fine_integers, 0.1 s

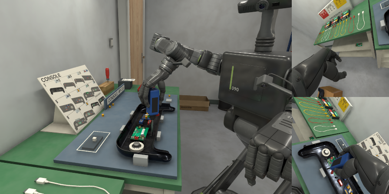R 459 -110 182, -1 1 -100, 100 -8 -1, 36, tips 16 20 125, 21 71 126, 4 72 125, -13 72 120, -28 68 109. L 424 311 167, -1 0 -100, -100 0 1, 24, tips 15 -20 125, 15 -74 126, 6 -44 74, -10 -40 66, -21 -39 59. Base. Camera 755 470 428, -39 -86 -32, -91 41 1
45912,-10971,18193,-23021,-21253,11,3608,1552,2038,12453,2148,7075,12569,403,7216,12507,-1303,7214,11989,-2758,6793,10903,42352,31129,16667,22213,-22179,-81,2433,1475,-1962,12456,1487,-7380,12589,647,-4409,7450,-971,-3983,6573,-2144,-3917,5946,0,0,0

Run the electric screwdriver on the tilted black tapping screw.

45971,-11198,18300,-23024,-21264,23,2093,1676,6040,10954,2099,5026,11884,468,6136,12205,-1286,6359,11713,-2749,6780,10901,42342,31156,16663,22218,-22183,-85,2452,1489,-1913,12457,1478,-7389,12587,644,-4404,7454,-983,-4004,6514,-2127,-3921,5869,-16,-11,0
